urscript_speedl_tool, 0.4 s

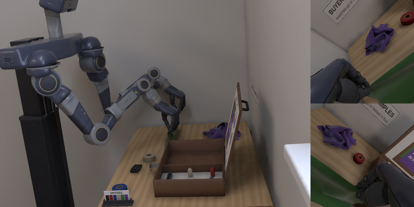R 13 590 1778, 0 100 0, 99 0 -13, 0, tips 14 39 125, 25 47 125, 3 50 125, -13 47 121, -27 49 110. L 62 591 2059, 0 100 7, -99 -1 17, 0, tips 17 -38 125, 22 -50 126, 4 -47 125, -12 -47 122, -27 -49 110. Base. Camera 696, -3 25 97, 99 10 0

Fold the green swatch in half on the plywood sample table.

speedl(in_tool([-0.004, 0.136, 0.131, 0.00, 0.01, -0.13]), a=5) # right
rq_move(255) # right
set_thumb([0.000, 0.000, 0.000]) # right
set_index([0.000, 0.000, 0.000]) # right
set_middle([0.000, 0.000, 0.000]) # right
set_ring([0.000, 0.000, 0.000]) # right
set_little([0.000, 0.000, 0.000]) # right
speedl(in_tool([0.007, -0.135, 0.128, 0.00, 0.00, 0.00]), a=5) # left
rq_move(255) # left
set_thumb([0.000, 0.000, 0.000]) # left
set_index([0.000, 0.000, 0.000]) # left
set_middle([0.000, 0.000, 0.000]) # left
set_ring([0.000, 0.000, 0.000]) # left
set_little([0.000, 0.000, 0.000]) # left
set_base([0.000, 0.000, 0.000])
